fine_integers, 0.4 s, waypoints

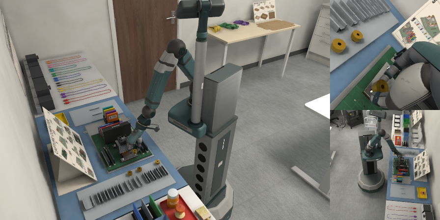R 116 473 59, 0 0 -100, 15 99 0, 9, tips 16 30 124, 15 64 125, 7 45 64. Base. Camera -748 1117 1064, 58 -59 -57, -72 -70 -1
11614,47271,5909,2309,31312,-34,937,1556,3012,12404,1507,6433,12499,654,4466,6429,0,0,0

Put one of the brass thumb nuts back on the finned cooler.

11620,47327,5228,2329,31291,-32,0,1611,3533,12292,1629,5983,12360,652,4469,6421,0,0,-1
